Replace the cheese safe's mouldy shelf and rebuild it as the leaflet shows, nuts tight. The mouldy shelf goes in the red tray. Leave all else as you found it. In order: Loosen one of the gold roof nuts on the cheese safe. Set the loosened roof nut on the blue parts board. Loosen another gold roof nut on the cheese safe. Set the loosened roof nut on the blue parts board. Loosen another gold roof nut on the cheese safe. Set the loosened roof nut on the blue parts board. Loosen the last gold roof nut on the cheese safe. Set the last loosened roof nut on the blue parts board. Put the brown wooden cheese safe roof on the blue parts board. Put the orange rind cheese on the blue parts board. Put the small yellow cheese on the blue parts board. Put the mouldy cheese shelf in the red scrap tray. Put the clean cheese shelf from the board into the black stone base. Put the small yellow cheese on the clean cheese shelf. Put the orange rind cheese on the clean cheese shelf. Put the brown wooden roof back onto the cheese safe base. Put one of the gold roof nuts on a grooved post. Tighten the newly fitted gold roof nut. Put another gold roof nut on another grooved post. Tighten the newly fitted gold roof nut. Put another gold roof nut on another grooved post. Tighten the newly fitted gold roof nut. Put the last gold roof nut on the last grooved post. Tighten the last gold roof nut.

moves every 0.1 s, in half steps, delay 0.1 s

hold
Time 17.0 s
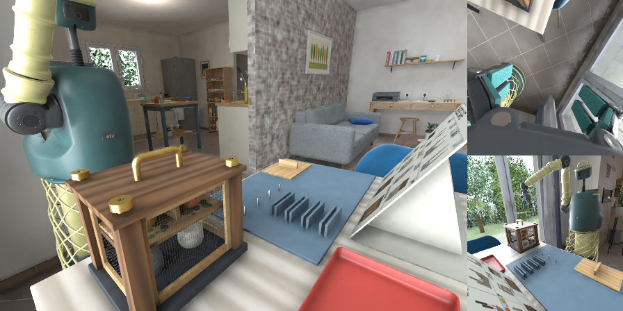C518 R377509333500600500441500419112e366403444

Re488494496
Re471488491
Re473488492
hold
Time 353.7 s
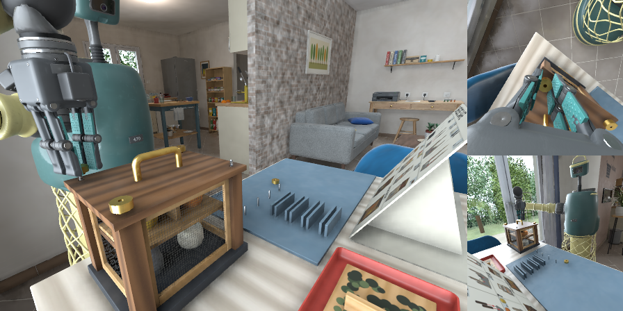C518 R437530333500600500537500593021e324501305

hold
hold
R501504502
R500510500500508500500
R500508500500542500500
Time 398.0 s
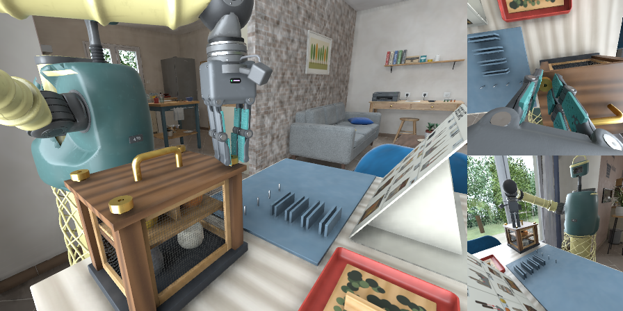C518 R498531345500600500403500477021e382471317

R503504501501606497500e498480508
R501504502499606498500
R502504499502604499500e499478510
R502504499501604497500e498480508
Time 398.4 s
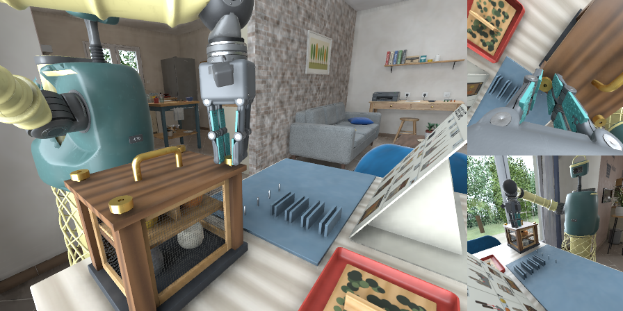C518 R498531345500600500411500545021e382466318

R500504500499588498500
R502504499500550500500
hold
hold
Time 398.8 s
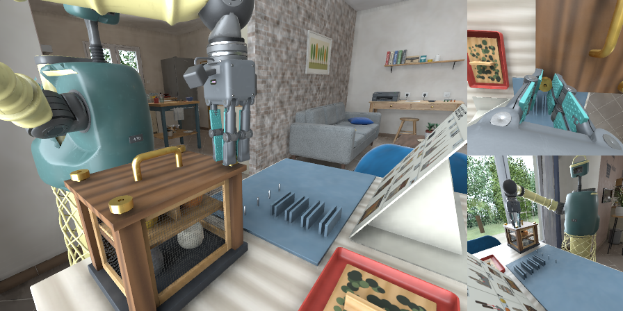C518 R498531345500600500444500583021e381462320

R503504501500498500512
R503504501500490500500e500510496
R501504502500462500500e500516493
R500500500500434500500
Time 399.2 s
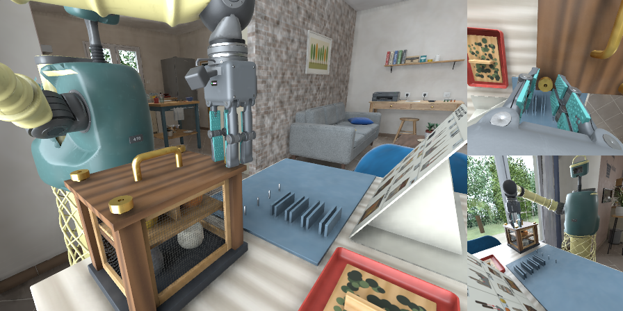C518 R499532345500600500433499575033e382464320

R500496500498414501500e499520489
R501496502498400501500
R500500500500396500500e500526488
R500498500500396500500
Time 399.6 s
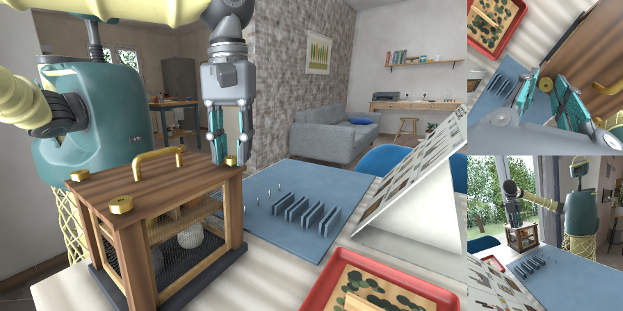C518 R499532345500600500402500522033e382467318

R498500501498396501500e501526490
R501498502498396501500
R501500502498396501500e502522492
R501498502500396500500
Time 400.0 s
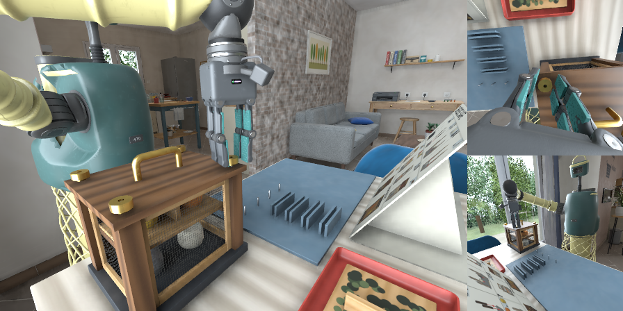C518 R499531344500600500422500437033e382473316

R500500500499396503500e502522492
R500500500498396501500
R500502500498398501500e503522494
R499500503498398501500
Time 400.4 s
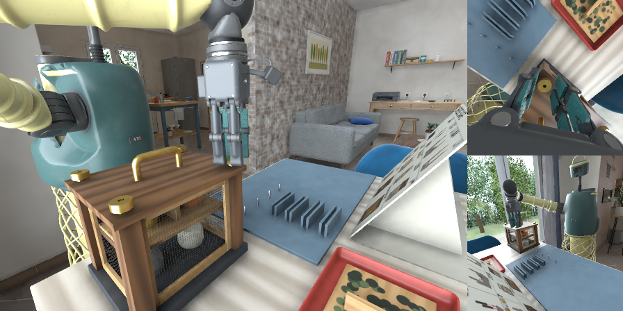C518 R498531344500600500480500402033e382476314

R501498502499396503500e503522494
R501498502499398503500
R500502500500400500500e501518495
R498500501500400500500
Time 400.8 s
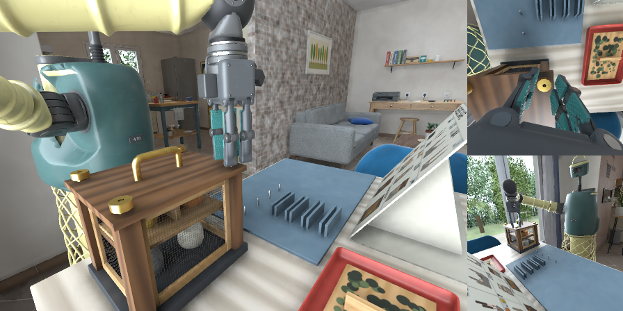C518 R499531344500600500555500416033e383480313

R498500501498400501500e502516496
R501498502498400501500
R501500502498402501500e505516497
R501498502498402501500
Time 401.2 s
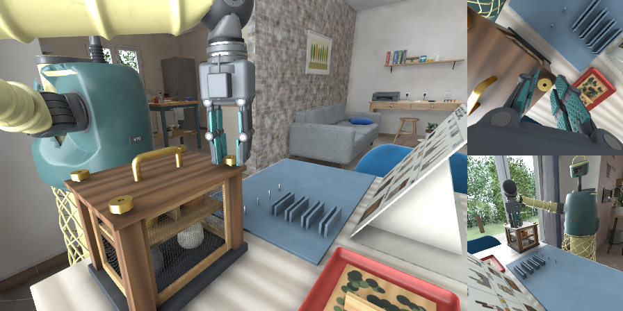C518 R498531344500600500599500487033e384484312

R501502502500400500500e505516497
R501498502500400500500
R498500501498400501500e502516496
R500498500498400501500
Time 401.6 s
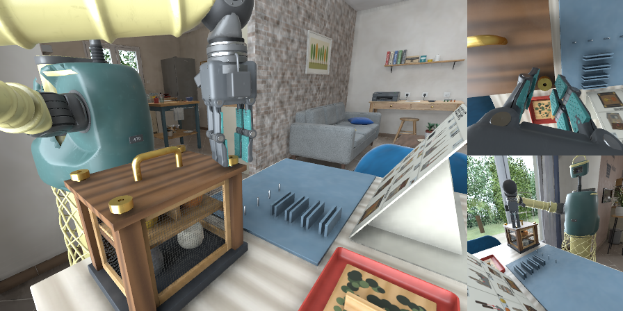C518 R498531344500600500586500551033e384486312

R500500500499400503500e505518497
R501500502498400501500
R501502502500402500500e503514498
R500498500500408500500
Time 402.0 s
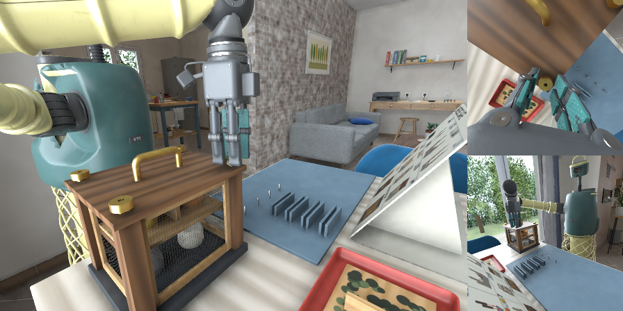C518 R498532344500600500518500598033e385491311

R500498500498442501500
hold
R499500503500498500500
hold
